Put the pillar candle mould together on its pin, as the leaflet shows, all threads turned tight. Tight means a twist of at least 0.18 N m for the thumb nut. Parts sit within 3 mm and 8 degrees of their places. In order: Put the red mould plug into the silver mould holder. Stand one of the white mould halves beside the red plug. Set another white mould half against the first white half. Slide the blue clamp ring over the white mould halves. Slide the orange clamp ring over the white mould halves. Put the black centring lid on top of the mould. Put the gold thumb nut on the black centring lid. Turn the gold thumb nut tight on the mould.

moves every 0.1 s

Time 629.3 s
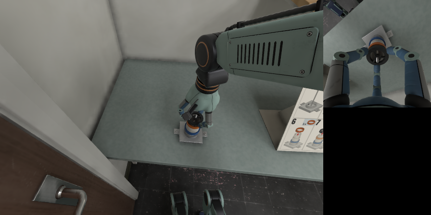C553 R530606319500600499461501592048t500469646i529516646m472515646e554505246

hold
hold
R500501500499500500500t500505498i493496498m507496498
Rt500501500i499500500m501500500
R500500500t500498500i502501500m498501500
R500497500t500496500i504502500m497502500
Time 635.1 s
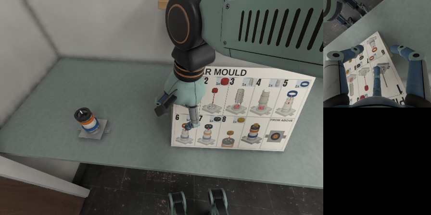C553 R515586309500600500461500592070t500457646i537522646m462522647e558505238

B495458500
B495459500
B495459500
B495459500
B495459500
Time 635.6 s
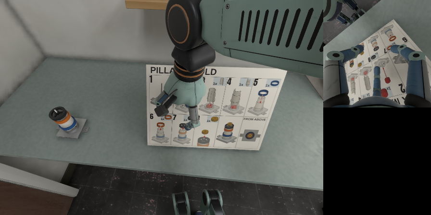C553 R515586309500600500461500592070t500457646i537522646m462522647e558505238

B495459500
B495460500
B496460500
B496459500
B495460500
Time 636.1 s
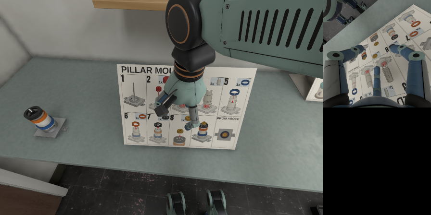C553 R514586309500600500461500592070t500457646i537522646m462522647e558505238

B495460500
B495461500
B496462500
B496463500
B496463500
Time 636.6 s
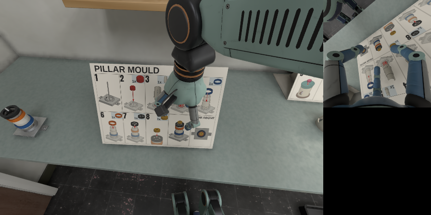C553 R515586309500600500461500592070t500457646i537522646m462522647e558505238

B495464500
B496465500
B496466500
B496467500
B496468500
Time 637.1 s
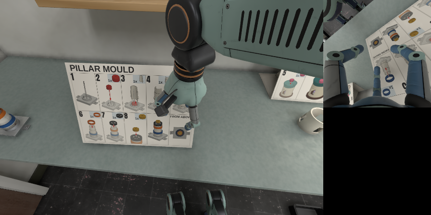C553 R515586309500600500461500592070t500457646i537522646m462522647e558505238

B496469500
B497470500
B497471500
B497472500
B497473500
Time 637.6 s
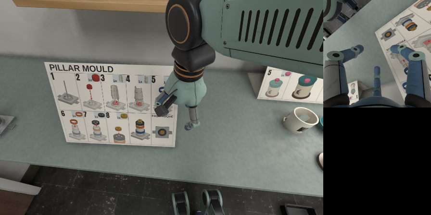C553 R515586309500600500461500592070t500457646i537522646m462522647e559505238

B497475500
B497476500
B497477500
B497479500
B497480500
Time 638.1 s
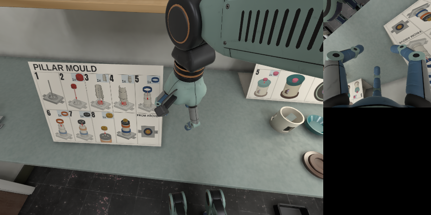C553 R515586309500600500461500592070t500457646i537522646m462522647e559505238

B498481500
B498483500
B498485500
B499486500
B499488500
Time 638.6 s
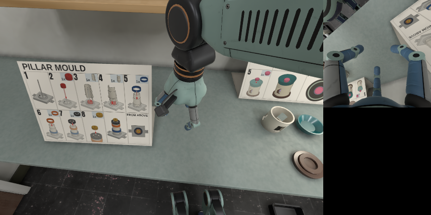C553 R515586309500600500461500592070t500457646i537522646m462522647e559505238

B499490500
B499491500
B499493500
B499494500
B499496500
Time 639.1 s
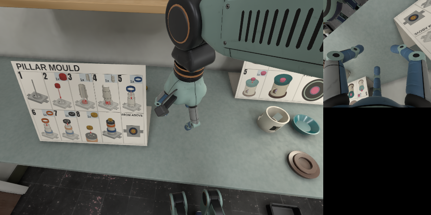C553 R515586309500600500461500592070t500457646i537522646m462522647e560505238

B500498500
hold
hold
hold
R500501501t500501500i500499500m501499500
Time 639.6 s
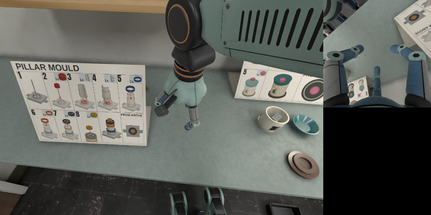C553 R515586309500600500461500592070t500457646i537522646m462522647e560505238

R500505507t500511500i490494500m510494500
R500511515501500501500t500508499i490494498m510494498
R499520525502500501500t500503500i497498500m503498500
R499526532503500501500t500504500i497498500m503498500
R499529536503499502500t500511498i488493497m513493496
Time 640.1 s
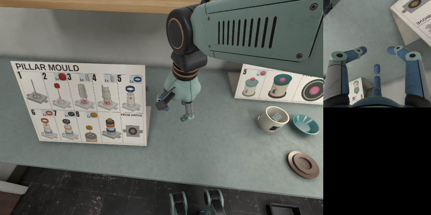C553 R514595321498600503461497592052t500466646i529517646m471517646e555505246

R500530538503499502500t500503501i497499501m503499501
R500529538503500502500t500507498i490494497m510494497
R499530538504500502500t500497501i504503502m495503502
R499530538504500502500
R499530538504500502500i506503502
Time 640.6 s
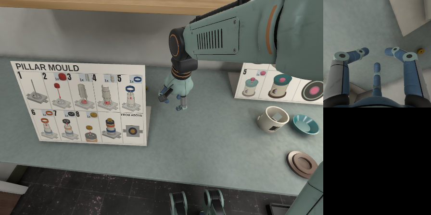C553 R514612342494600507461491591044t500469646i526515646m474515646e547510264

R496528538503498501500t500498501
R492526538503494500500
R484523538503484499500
R477519537502473496500
R472514533501462494500
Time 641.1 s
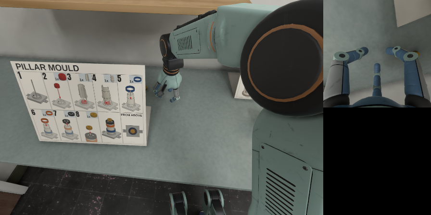C553 R506624363495600508434490575047t500468647i527516647m473516646e540522283

R469511529500455492500
R468507527498455493500
R467504527496461496500
R468503529494484502500
R468502530492508506500
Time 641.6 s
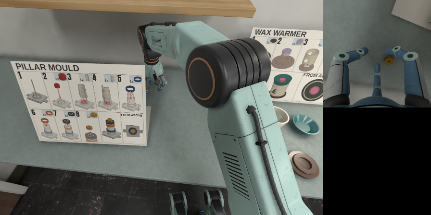C553 R488626377497600499404497528047t500468647i527516647m473516646e527541300

R471502522493525507500
R475502512495531507500
R484500504497523505500
R493500502499511503500
hold
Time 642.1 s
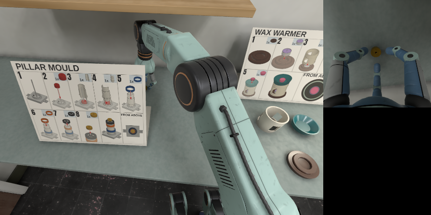C553 R479627382488599494420494560047t500468647i527516647m473516646e523554308

R500500500500501501500
hold
hold
R501505498t500505500i496498500m504498500
R501511496
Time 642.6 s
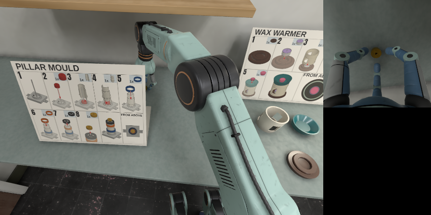C553 R479628382487599494421493560043t500470647i526515647m474515646e523553308

R500512497t500505500i496498500m504498500
R500509499t500505500i496498500m504498500
R500505500t500505500i496498500m504498500
Rt500505500i496498500m504497500
Rt500505500i496498500m504497500
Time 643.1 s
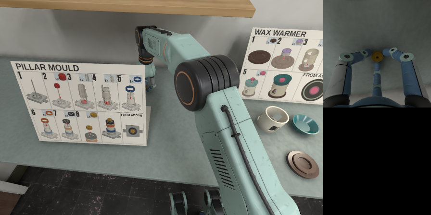C553 R479631381487599494421493560030t500478647i520512647m480512646e523553308

Rt500505500i496497500m504497500
Rt500505500i496497500m504498500
R500502500500499500500t500499500i496497500m504498500
R505499498502493501500t500503499i495497498m505497498
R512495494504485502500t500507497i490494495m510494495
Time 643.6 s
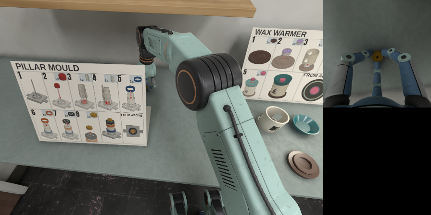C553 R481631380487599495417491554024t500480647i518510647m483510647e524552307

R523493488507472503500t500512495i486493492m513492493
R532493482510461504500m513493493
R536492477512457504500
R536490472512457503500i488493494m513493493
R532487467512461501500t500510495
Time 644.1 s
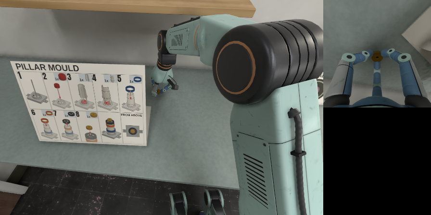C553 R498627369480598504403481484022t500481646i517509646m483509646e536531294

R527485464511465499500
R521481462509469498500
R518479462508471497500
R515476461507472497500
R511475460507472496500
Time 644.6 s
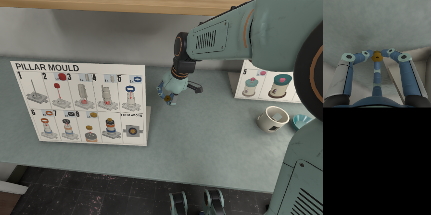C553 R508615348479597510427491432022t500481646i517509646m484510646e545514273

R506474461506473495500
R501473461506472495500
R495474462505474495500
R489473463505475494500
R481474465504477493500m512492494
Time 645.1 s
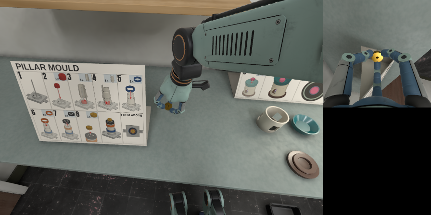C553 R506602328483598512468507406022t500481646i517509646m484510646e552506251

R474476467503480492500
R468477471502481492500
R464479476501481492500
R459482481500479492500
R456487487500478492500
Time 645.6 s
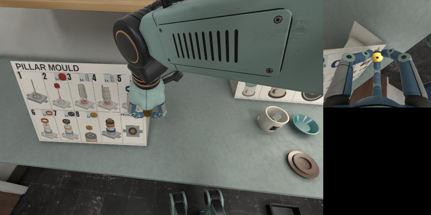C553 R488591314494599512506512401022t500481646i517509646m483509646e554506249

R453491493499476491500
R452493497498474491500
R452495501497474492500
R451496503497474492500
R452498504496474492500
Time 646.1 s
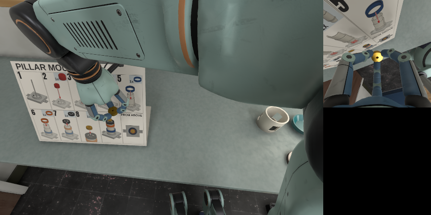C553 R463587314506599508553504416022t500481646i517509646m483509646e534512262

R454498504496474492500
R461498504496478494500
R470499503497484496500
R483499502498491498500
R493500501499496499500
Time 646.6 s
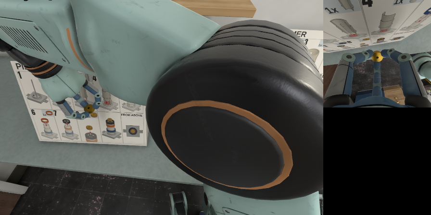C553 R447586315513599505576493436022t500481646i517509646m483509646e515522269

hold
hold
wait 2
Ri488494494m512491493 B500502500
B501505500
R499500500 B502508500
